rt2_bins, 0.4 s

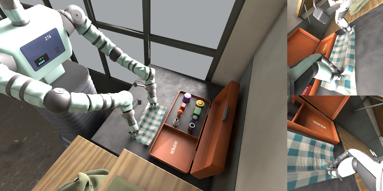R 563 -28 762, 0 0 -100, 73 -68 0, 0, tips 13 30 105, 18 42 106, 4 42 106. L 571 159 771, 1 0 -100, -75 67 0, 0, tips 10 -31 106, 14 -43 105, 3 -41 106. Base. Camera 801 -325 1527, -32 55 -77, 88 47 -3

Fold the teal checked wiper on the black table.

0 129 128 127 128 128 128 255 128 125 129 128 130 129 128 130 128 128 128 128 128 128 128 255 128 131 129 128 128 128 128 126 129 128 128 128
